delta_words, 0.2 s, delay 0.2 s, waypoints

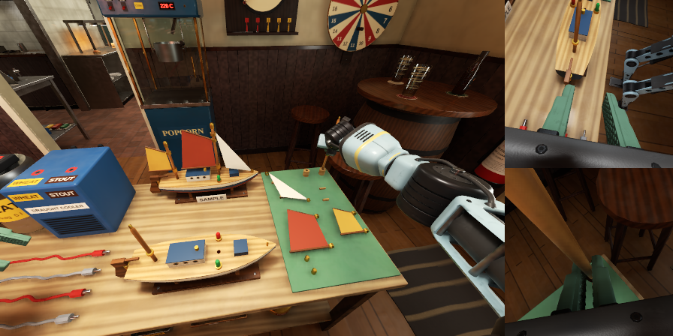R 334 435 661, 24 71 66, 94 1 -34, 9. L -424 313 151, 70 71 9, 13 0 -99, 34. Base. Head -8 39. Camera 585, 0 63 77, 100 0 0

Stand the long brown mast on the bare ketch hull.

R left 40 up 50 near 40 tipaway 0 close 2 L away 1 B500501500 E500500
